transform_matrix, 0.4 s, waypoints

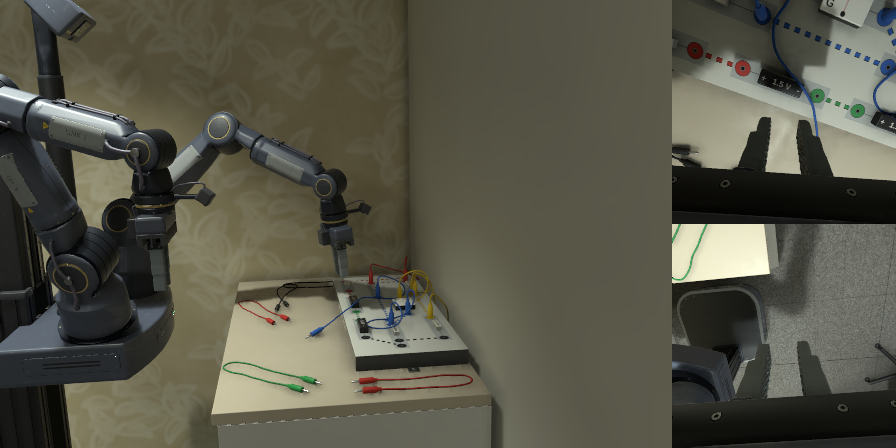R 247 -391 1066, 0 0 -100, 0 -100 0, 25. L 598 87 932, 10 3 -99, 26 -96 0, 25. Base. Camera 463 -1474 1371, 8 98 -20, 100 -9 -3
right matrix: 1.000 -0.002 0.002 0.247 -0.002 -1.000 -0.002 -0.391 0.002 0.002 -1.000 1.066; gripper: 0.025
left matrix: 0.959 0.265 0.099 0.598 0.264 -0.964 0.025 0.087 0.102 0.002 -0.995 0.932; gripper: 0.025
base: 0.000 0.000 0.000

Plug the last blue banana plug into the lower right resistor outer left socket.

left matrix: 0.861 0.426 -0.278 0.548 0.405 -0.905 -0.131 0.023 -0.307 0.000 -0.952 0.907
